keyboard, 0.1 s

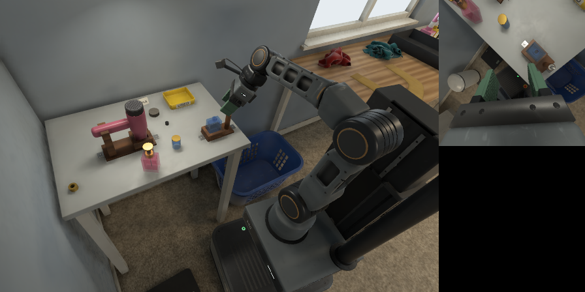R 74 512 631, -50 87 -3, 12 10 99, 56. Base. Camera 721, 7 75 66, 100 -9 0

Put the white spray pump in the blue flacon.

> d3 f5 w15 i1 e4
